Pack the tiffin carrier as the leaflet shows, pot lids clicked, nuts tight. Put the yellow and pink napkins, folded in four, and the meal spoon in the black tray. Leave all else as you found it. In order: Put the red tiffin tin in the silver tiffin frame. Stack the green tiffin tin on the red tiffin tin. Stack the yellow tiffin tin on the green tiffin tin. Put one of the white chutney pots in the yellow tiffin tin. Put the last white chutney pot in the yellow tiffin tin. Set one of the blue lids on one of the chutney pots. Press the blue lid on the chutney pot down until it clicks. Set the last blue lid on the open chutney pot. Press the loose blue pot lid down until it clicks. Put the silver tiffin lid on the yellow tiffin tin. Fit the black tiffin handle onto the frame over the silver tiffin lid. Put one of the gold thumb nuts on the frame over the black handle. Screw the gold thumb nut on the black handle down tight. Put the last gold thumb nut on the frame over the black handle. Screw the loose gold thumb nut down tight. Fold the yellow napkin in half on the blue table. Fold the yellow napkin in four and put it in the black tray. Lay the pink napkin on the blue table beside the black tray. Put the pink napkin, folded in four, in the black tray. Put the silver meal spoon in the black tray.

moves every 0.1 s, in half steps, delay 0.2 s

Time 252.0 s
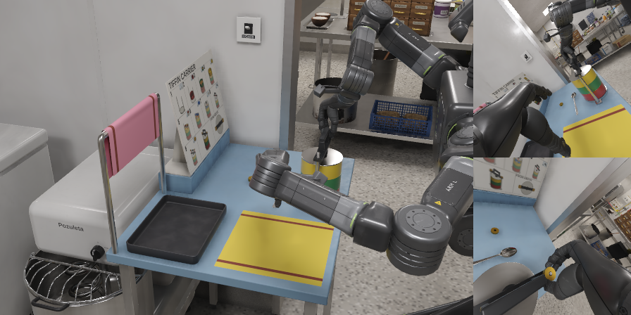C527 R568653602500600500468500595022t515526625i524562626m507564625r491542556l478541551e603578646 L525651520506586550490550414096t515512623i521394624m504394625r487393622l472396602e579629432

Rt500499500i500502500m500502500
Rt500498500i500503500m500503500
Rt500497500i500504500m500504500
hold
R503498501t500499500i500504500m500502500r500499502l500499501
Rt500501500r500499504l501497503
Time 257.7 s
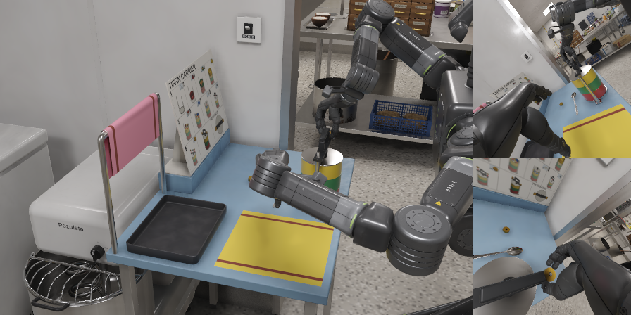C527 R568653602500600500436500577029t516524624i524568625m507569626r490540564l479539556e608579653 L525651520506586550490550414096t515512623i521394624m504394625r487393622l472396602e579629432

R502498499500386500500
R502498499499392503500l500500501
R502498499499404503500l500500501e576544560
R502498499499430503500l500500501
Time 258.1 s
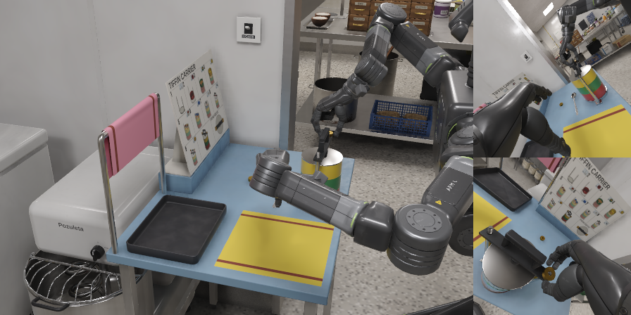C527 R568653601501600500400501508029t515524624i524568625m506569626r490540566l479539558e625588670 L525651521506586550490550414096t515512623i521394624m504394625r487393622l472396602e579629432

R500496500498468501500
hold
hold
R503500501500500500500t500504500i500495500m500494499
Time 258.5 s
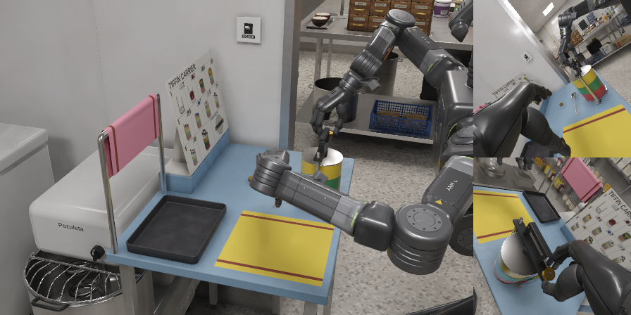C527 R568653601500600500403500477029t515524624i524568625m506569626r490540566l479539559e631591675 L525650521506586550490550414096t515512623i521394624m504394625r487393622l472396602e579629432

R503500501
Ri500495500m500494500
Rt499499500i500495500m501500500
Rt499500500i500499500
